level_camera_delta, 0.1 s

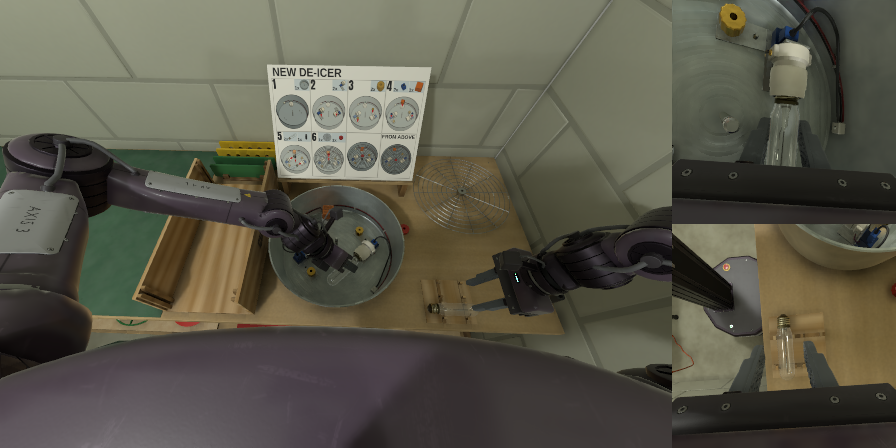R 298 531 143, -38 93 1, 3 0 100, 43. L 33 643 255, 53 85 -1, 63 -40 -66, 31. Base. Camera 686, 0 86 51, 100 0 0

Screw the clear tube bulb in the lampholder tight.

R500500500 L502501499521501521497 B500500500
